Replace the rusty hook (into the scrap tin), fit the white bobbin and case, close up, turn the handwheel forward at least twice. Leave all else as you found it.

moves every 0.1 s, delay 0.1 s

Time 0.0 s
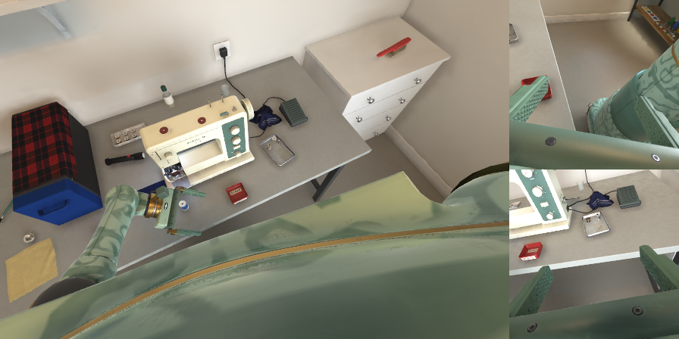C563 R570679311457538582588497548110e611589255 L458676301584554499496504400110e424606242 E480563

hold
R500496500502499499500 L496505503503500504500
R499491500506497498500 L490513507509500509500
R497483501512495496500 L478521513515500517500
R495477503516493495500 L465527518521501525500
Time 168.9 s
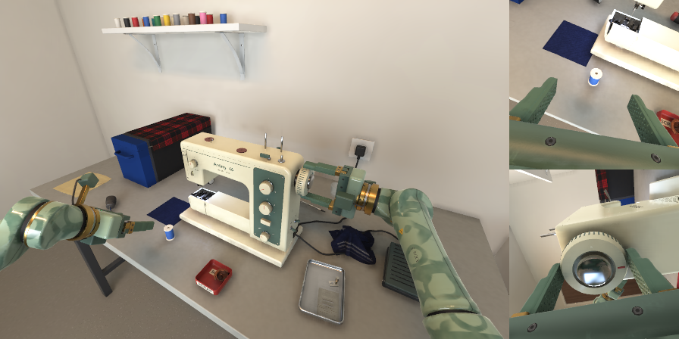C529 R530576371415500553508599513078e566587271 L423602363525564572594500467090e372579263 E519529

hold
hold
hold
R500499500499500500513
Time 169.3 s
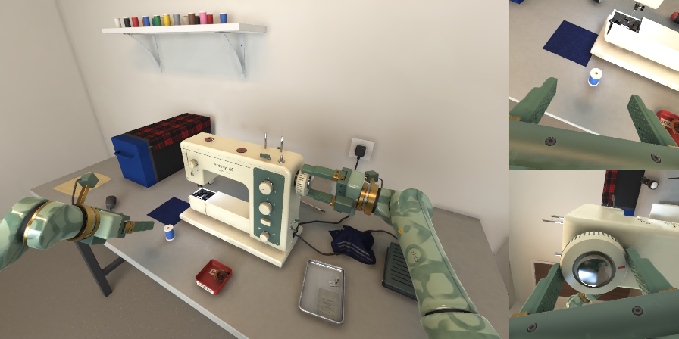C529 R530576371415500553519594530078e566587271 L423602363525564572594500467090e372579263 E519529

hold
hold
hold
R507500495500500500504
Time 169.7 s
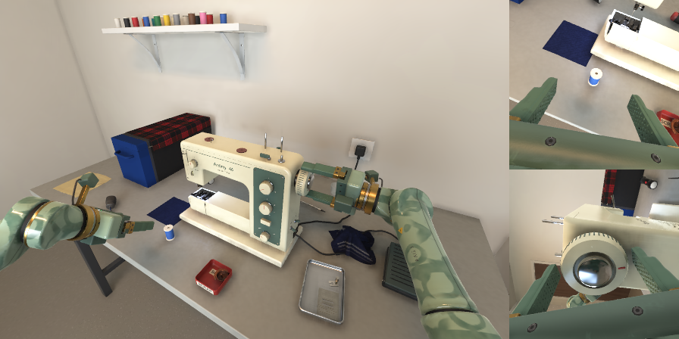C529 R530576371415501553519594529091e566586271 L423602363525564572594500467090e372579263 E519529

R520499487
R532500480500500500506e522516485
R537499477e525515482
R537500477500500500504
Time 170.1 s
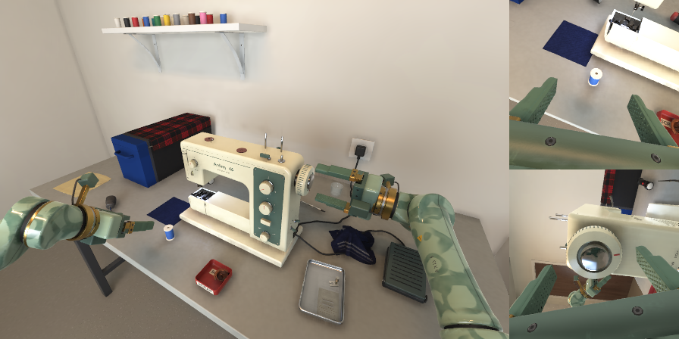C529 R540576365415501553519594529101e570590268 L423602363525564572594500467090e371579263 E519529

R533499479
R524500484
R512499492
hold
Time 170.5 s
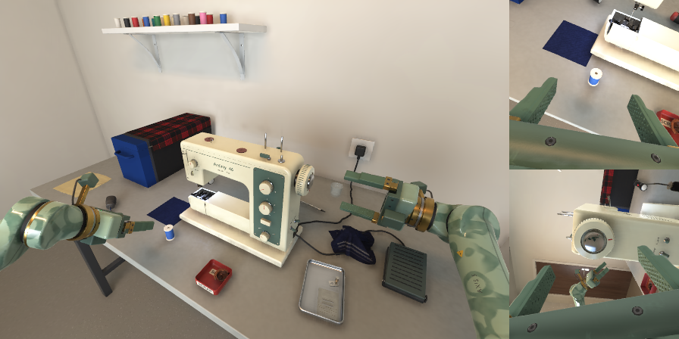C529 R551576358416501554519594529105e579595261 L423602363525564572594500467090e371579263 E519529

hold
hold
hold
hold
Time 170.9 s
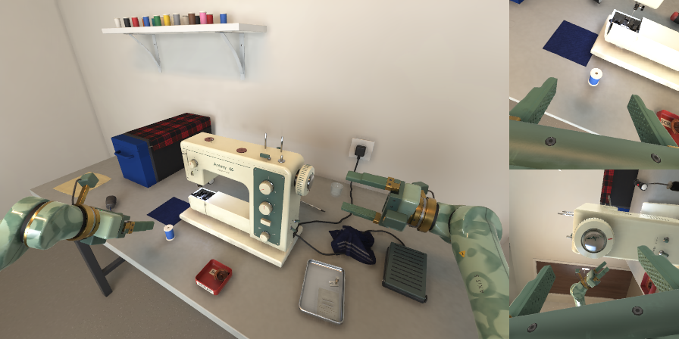C529 R551576358415501553519594529105e579595261 L423602363525564572594500467090e371579263 E519529

hold
hold
hold
hold
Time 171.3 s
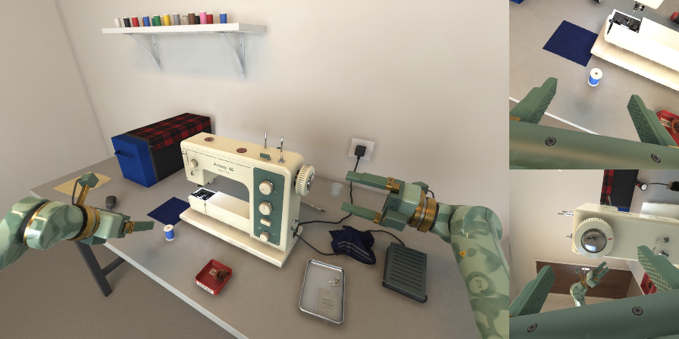C529 R551576358415501553519594529105e579595261 L423602363525564572594500467090e371579263 E519529

done
